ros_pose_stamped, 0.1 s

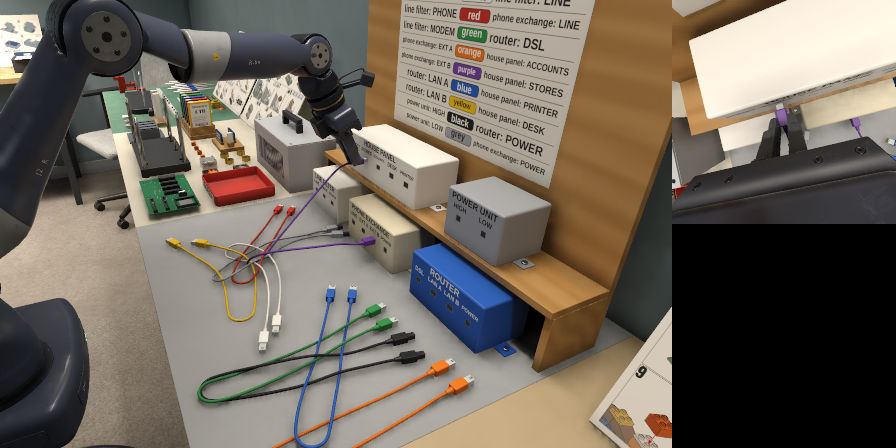R 718 139 160, 43 1 -90, 1 -100 0, 13. Base. Camera 299 -643 486, 39 79 -48, 90 -44 1
pose: {position: {x: 0.7178, y: 0.1392, z: 0.1605}, orientation: {x: -0.975, y: -0.002, z: -0.221, w: 0.003}}
gripper: {position: 0.0127}
base: {forward: 0.0000, left: 0.0000, turn_left: 0.000}

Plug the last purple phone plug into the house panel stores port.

pose: {position: {x: 0.7245, y: 0.1388, z: 0.1611}, orientation: {x: -0.974, y: -0.002, z: -0.224, w: 0.003}}
gripper: {position: 0.0000}
base: {forward: 0.0001, left: 0.0000, turn_left: 0.000}
